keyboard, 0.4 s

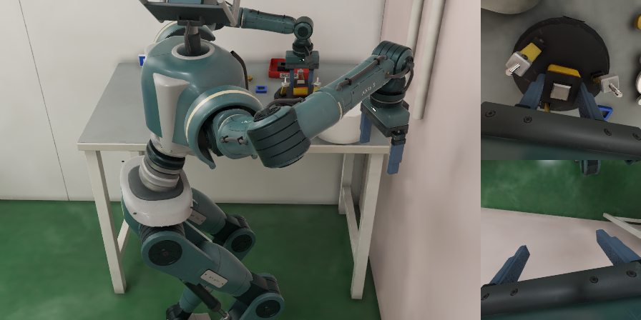R 275 662 971, 0 100 0, -29 0 96, 110. L 191 904 1743, 0 100 0, -100 0 6, 49. Base. Camera 977, -1 57 82, 100 2 0

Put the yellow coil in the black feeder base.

L> f6 x9
